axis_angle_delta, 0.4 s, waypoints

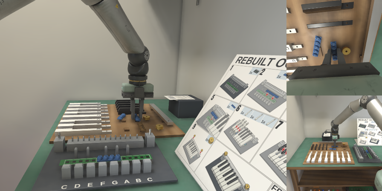R 382 -490 28, 0 0 -100, 0 -100 0, 17. Base. Camera -345 -347 262, 95 -22 -21, -21 -98 4

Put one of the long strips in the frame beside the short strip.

position: -0.1 0.0 0.6; gripper: 1.3
